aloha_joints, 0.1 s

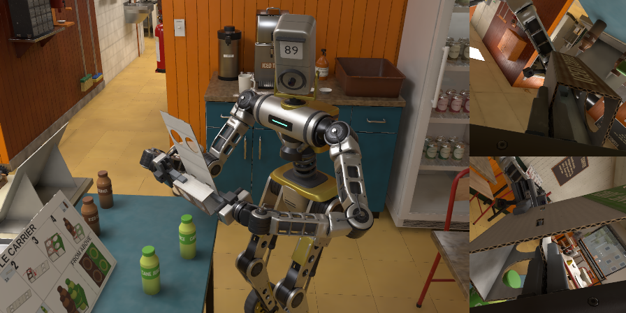R joints 36 6 -2 81 -84 90 -132, 503 -41 1045, -1 100 0, 37 1 93, 2. L joints 42 44 -48 95 -37 53 119, 453 54 1022, 2 -100 0, 93 2 -37, 2. Torso joints 410. Base. Camera 1194 1021 1744, -58 -68 -44, -76 65 1
[0.725, 0.772, -0.838, 1.657, -0.644, 0.923, 2.076, 0.02, 0.623, 0.105, -0.036, 1.414, -1.458, 1.565, -2.303, 0.02, 0.410, 0.000, 0.000, 0.000]

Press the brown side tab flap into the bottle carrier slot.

[0.724, 0.771, -0.837, 1.655, -0.642, 0.927, 2.073, 0.00, 0.620, 0.105, -0.035, 1.417, -1.450, 1.571, -2.318, 0.00, 0.410, 0.000, 0.000, 0.000]
